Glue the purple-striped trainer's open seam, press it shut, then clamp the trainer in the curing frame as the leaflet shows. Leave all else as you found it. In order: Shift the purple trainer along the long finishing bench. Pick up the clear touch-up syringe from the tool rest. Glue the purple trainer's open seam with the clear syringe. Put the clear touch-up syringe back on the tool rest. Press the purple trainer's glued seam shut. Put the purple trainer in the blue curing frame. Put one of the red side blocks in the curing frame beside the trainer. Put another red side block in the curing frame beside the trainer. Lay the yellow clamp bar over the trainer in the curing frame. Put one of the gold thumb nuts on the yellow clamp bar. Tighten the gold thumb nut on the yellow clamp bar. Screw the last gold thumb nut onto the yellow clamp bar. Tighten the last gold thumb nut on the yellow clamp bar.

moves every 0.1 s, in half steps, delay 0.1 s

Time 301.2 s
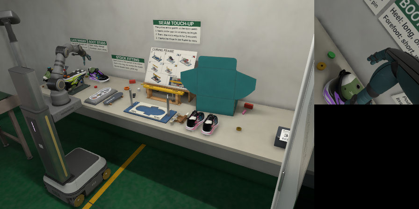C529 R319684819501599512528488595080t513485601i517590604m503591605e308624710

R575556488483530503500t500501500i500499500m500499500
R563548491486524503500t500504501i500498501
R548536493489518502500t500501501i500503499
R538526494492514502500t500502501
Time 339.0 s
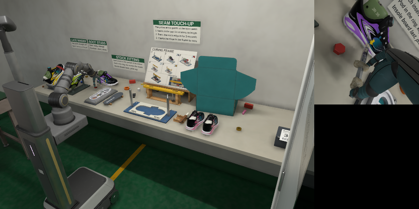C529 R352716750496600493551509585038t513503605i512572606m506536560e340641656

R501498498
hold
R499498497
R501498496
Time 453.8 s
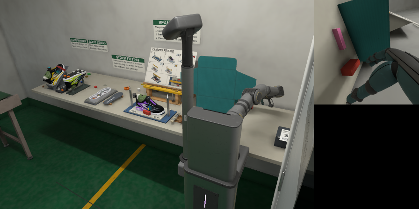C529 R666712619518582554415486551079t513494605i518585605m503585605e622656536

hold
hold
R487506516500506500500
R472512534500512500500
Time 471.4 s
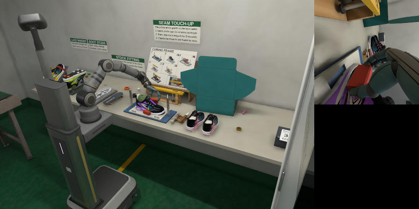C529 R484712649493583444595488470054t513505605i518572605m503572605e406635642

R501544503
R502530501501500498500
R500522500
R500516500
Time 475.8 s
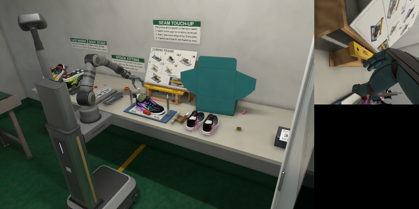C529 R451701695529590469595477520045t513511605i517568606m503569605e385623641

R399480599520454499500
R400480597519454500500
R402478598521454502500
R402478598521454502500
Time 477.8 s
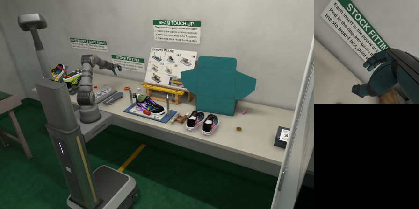C529 R403690754520593532549462578045t513511604i517569606m503569605e376626645

hold
hold
hold
B500498500
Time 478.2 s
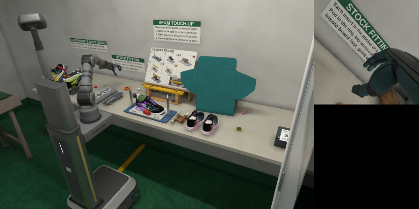C529 R403690754520593532549462578045t513511604i517569606m503569605e376626645

B499493500
B498484500
R505498496 B497474500
B496465500
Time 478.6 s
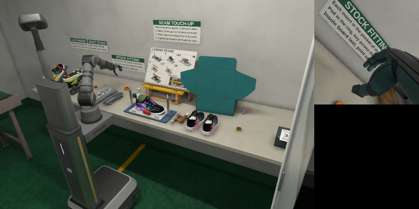C529 R405690752520593532549462579045t513511604i517569606m503569605e378626644

B495457500
B494450500
B493443500
B492437500
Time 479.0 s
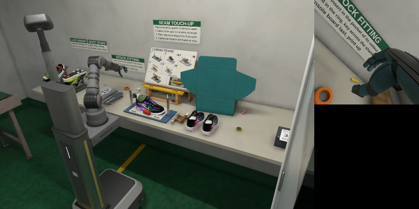C529 R420690741520593532549462578045t513511604i517569606m503569605e391625634

B491432500
B491428500
B491425500
B491424500
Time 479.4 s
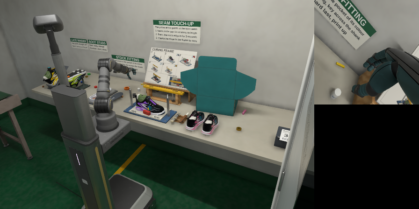C529 R441690723520593532549462578045t513511604i517569606m503569605e411625617

B490423500
B490424500
B491425500
B492429500
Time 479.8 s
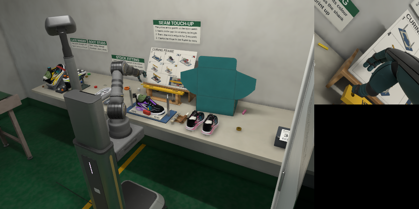C529 R464690704520593532549462578045t513511604i517569606m503569605e435625597

B492433500
B492438500
B493443500
B494450500
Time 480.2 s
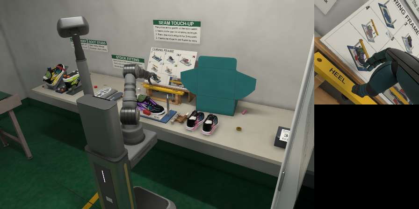C529 R485690687520593532549462578045t513511604i517569606m503569605e456625580

B495458500
B496466500
B497475500
B498484500
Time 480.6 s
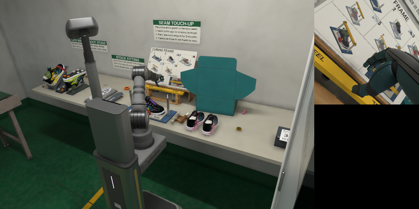C529 R497690678520593532549462578045t513511604i517569606m503569605e470625569

hold
hold
hold
hold
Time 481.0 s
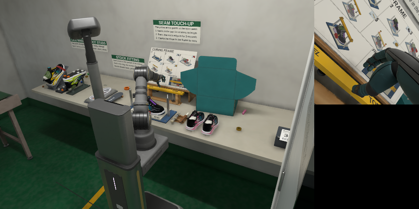C529 R500690675520593532549462578045t513511604i517569606m503569605e473625567

hold
R506520509499500502500
R510540518495500504500
R512558525492500504500
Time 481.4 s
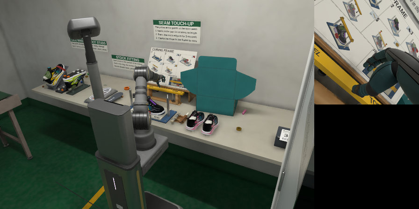C529 R500690676520593532549462578045t513511604i517569606m503569605e473626567

R512560525492500504500
R510552518495500504500
R507542512495500504500
R504532505
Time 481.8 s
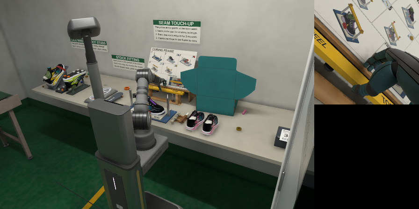C529 R502701680518595528550467580045t513511604i517569606m503569605e475632573

R502526501496500502500
R500522500496500502500
R500516500495500504500
R499510497487500508500
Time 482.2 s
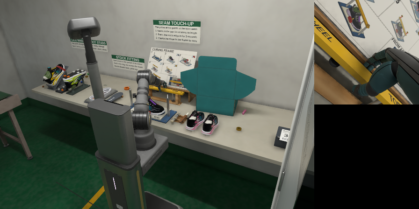C529 R502705680516595525551470581045t513511604i517569606m503569605e476634575

R502504494481500511500
R500500493475500517500
R500500493471500519500
R499498494470500521500
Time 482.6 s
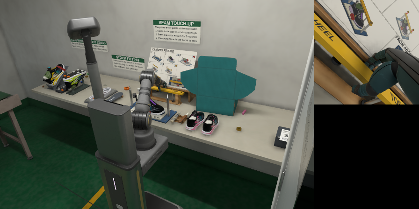C529 R501706680512598518552479583047t513511604i517570606m503570605e480636575

R501496496470498521500i500498499m500498500
R499496497478498515500
hold
hold
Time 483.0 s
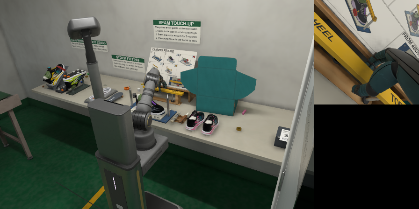C529 R501705678501600501553499585046t513510604i517569605m503569605e486641577

R501498498
Ri501499501
hold
Rt500505500i500495501m500495500
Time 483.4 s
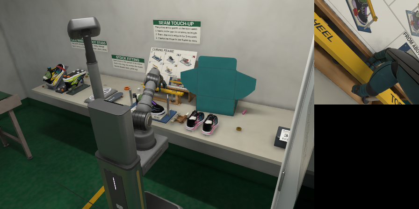C529 R500705678500600500553500585045t513510604i518568605m503568605e487642578

Ri500495500
Ri500499500m500499500
Rt500504500m500501500
Rt500504500m500502500
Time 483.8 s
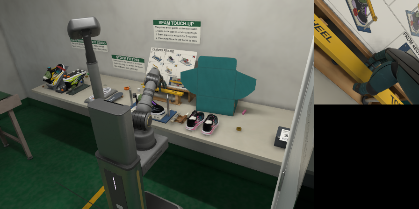C529 R500705678500600500553500585038t513515605i518565606m503566605e487641578

Rt500504500
Rt499504500
Rt499504500
Rt500504500
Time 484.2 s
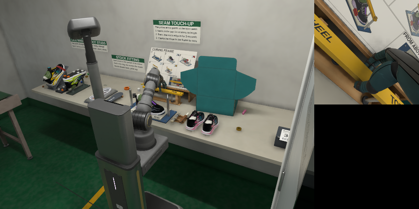C529 R500705678500600500553500585035t513519605i518566606m503567605e487641578

Rt500504500
Rt500503499i499496499m500498499
Rt501514496i499489498m500494499
Rt503525491i499481496m500490498
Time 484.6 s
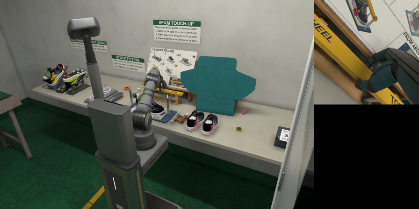C529 R500705678500600500553500585032t513521605i518565605m503566605e487641578

Rt504533485i499477494m500488497
R501494498
R501486498t504534484i500477493m501489497
R499474494
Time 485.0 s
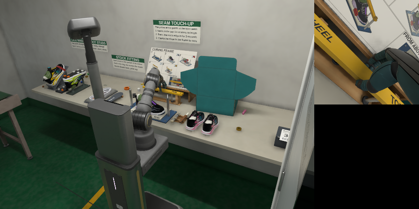C529 R500705678500600500553500585028t513523604i517563605m503564605e487641578

R495456489m501488497
R488440478
R483424467
R477412456
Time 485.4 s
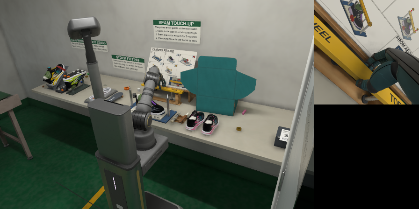C529 R499699676500600500553500585028t512523604i519563605m504564605e486639576

R470404444
R462404434
R456408425
R449424414
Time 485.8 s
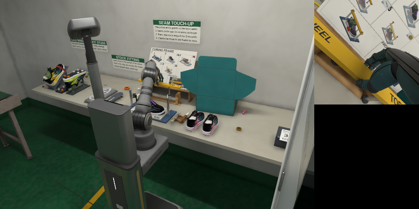C529 R494685668500600501553499585028t512523604i519563605m504564605e484628567

R444446403
R440470395
R440490395
R444502403497500501500
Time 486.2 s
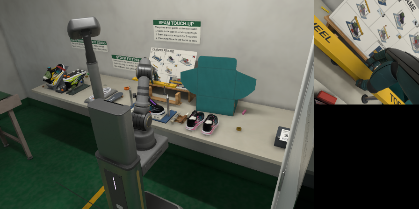C529 R485677653500600501553499585028t512523604i519563605m504564605e479617553

R453506419
R462504434
R471502450t506533485m499487496
R482500466
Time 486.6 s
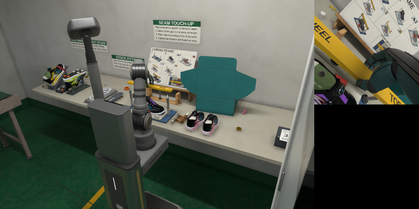C529 R477678640500600500553500585028t512523604i519563605m504564605e473612541

R490500482
hold
hold
hold
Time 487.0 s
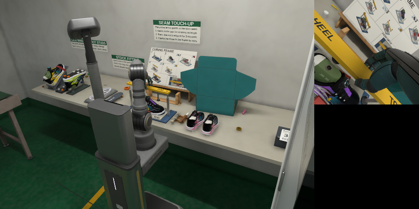C529 R475678636500600500553500585028t514523604i519563605m503563605e471611537

R503502499500498500500
R504506498500496500500
R505512496500494500500
R503512495500494500500t503533484m501489496
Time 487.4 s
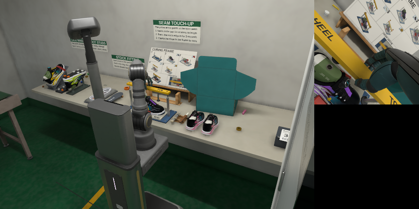C529 R475679636500600500552500586028t514523604i519563605m503563605e471611537

R502510497
hold
hold
hold
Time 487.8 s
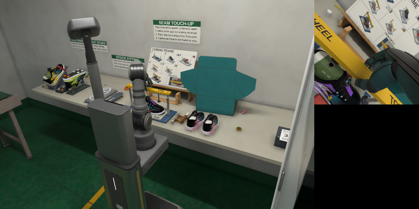C529 R475681636500600500550500587028t514523604i519563605m504564605e471611537

hold
hold
R503500499500502500500
R503504499502504501500
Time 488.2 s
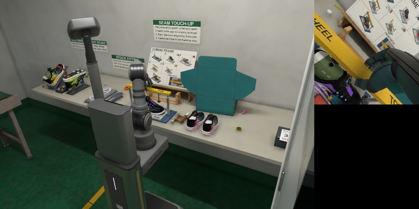C529 R475681636500600500550500587028t514523604i519563605m504564605e471611537

R503508499
R501508498
R501510498t502533485m500488496
R501514498
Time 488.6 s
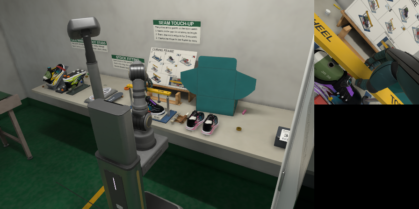C529 R475682636500600501551500586028t514523604i519563605m504564605e471611537

R502496501
hold
hold
R503498499
